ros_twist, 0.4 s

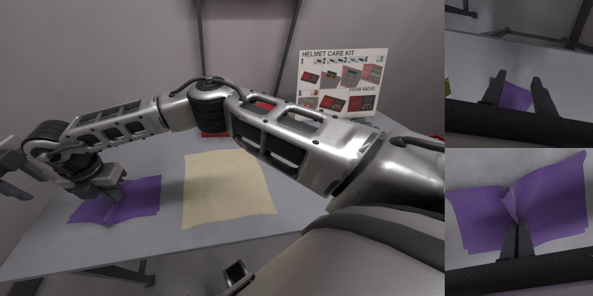R 425 128 29, 1 0 -100, -40 -92 0, 2. L 503 279 92, 0 0 -100, 92 -40 0, 41. Base. Head -28 45. Camera 112 -39 415, 62 -34 -70, -48 -88 0

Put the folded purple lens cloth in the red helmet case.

right_twist: {linear: {x: -0.002, y: -0.002, z: 0.199}, angular: {x: 0.00, y: 0.00, z: 0.00}}
right_gripper: {position: 0.000}
left_twist: {linear: {x: 0.000, y: 0.000, z: 0.000}, angular: {x: 0.00, y: 0.00, z: 0.00}}
left_gripper: {position: 0.041}
cmd_vel: {linear: {x: 0.000, y: 0.000}, angular: {z: 0.000}}
head: {pan: 0.00, tilt: 0.00}
